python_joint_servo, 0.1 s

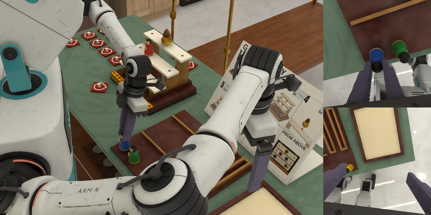R joints 121 30 -103 78 -65 98 -133, 508 -176 330, 0 0 -100, 0 -100 0, 128. L joints 103 56 -120 126 -81 72 -101, 294 218 80, -23 -6 -97, 25 -97 0, 22. Torso joints 388. Base. Camera 205 -691 981, 17 74 -65, 97 -23 0
right.servo_j([2.104, 0.527, -1.805, 1.369, -1.132, 1.707, -2.324])
right.gripper.move(0.128)
left.servo_j([1.796, 0.983, -2.098, 2.199, -1.415, 1.260, -1.769])
left.gripper.move(0.022)
torso.move(0.388)
base.move(0.000, 0.000, 0.000)

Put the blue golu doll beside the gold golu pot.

right.servo_j([2.104, 0.525, -1.805, 1.369, -1.132, 1.706, -2.323])
left.servo_j([1.902, 1.054, -2.082, 2.179, -1.315, 1.351, -1.830])
left.gripper.move(0.000)
